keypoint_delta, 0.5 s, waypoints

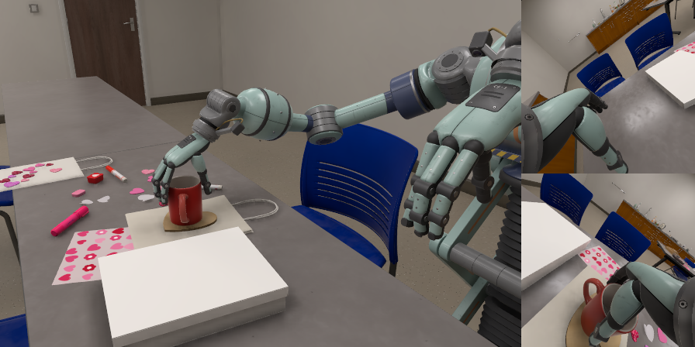R -174 398 872, -2 100 0, -88 -2 -47, 90, tips 16 -8 124, 21 96 126, 4 97 126, -13 97 122. L 206 204 412, 0 100 0, 86 0 51, 96, tips 15 12 123, 21 -106 124, 4 -106 125, -13 -107 122. Camera 480, 0 37 93, 100 1 0

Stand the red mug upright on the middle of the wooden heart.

R501475500506499504494499497t500486494i500517495m500517496r500516496
